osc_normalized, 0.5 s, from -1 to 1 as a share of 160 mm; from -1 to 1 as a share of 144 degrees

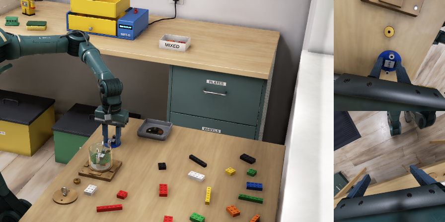R 341 -239 165, 0 0 -100, 0 100 0, 110. L 478 320 15, 0 0 -100, -99 -17 0, 35. Base. Camera 1274 -1007 946, -36 81 -46, 90 43 5

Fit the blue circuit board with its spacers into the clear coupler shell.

[0.000, 0.000, 0.000, 0.000, 0.000, 0.000, -1.00, -0.001, 0.001, 0.003, 0.000, 0.000, 0.000, 0.66, 0.000, 0.000, 0.000]
